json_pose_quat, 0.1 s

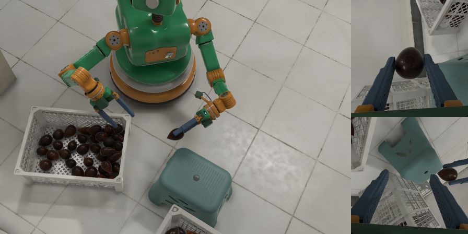R 398 -212 337, 47 51 -72, -12 85 52, 70. L 492 -25 319, 29 -91 -29, -23 23 -95, 47. Camera 1028 -263 1596, -42 17 -89, 25 97 7
{"right": {"position": [0.398, -0.212, 0.337], "rotation": [0.251, 0.010, 0.927, 0.277], "gripper": 0.070}, "left": {"position": [0.492, -0.025, 0.319], "rotation": [0.046, -0.180, 0.782, -0.595], "gripper": 0.047}}

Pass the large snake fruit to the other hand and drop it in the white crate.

{"right": {"position": [0.393, -0.188, 0.342], "rotation": [0.306, -0.153, 0.904, 0.254]}, "left": {"position": [0.468, -0.038, 0.321], "rotation": [0.064, -0.062, 0.822, -0.562], "gripper": 0.045}}
